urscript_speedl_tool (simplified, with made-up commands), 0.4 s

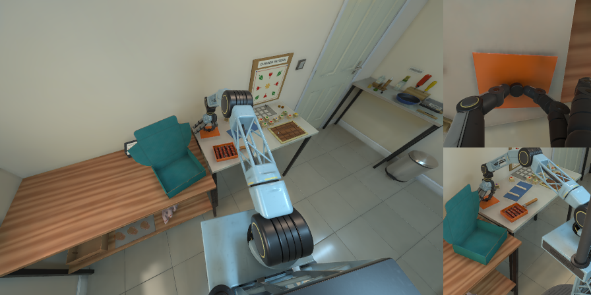R -108 880 941, -11 99 4, -96 -10 -25, 24, tips 0 -26 176, 30 120 161, 0 21 177, -30 123 159. Camera 918, 0 77 64, 100 0 0

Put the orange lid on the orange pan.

speedl(in_tool([0.065, -0.008, -0.141, 0.00, 0.00, 0.00]), a=5)
rq_move(242)
set_thumb([0.000, 0.020, -0.008])
set_index([0.000, -0.026, 0.021])
set_middle([0.000, -0.026, -0.014])
set_ring([0.000, -0.024, 0.018])
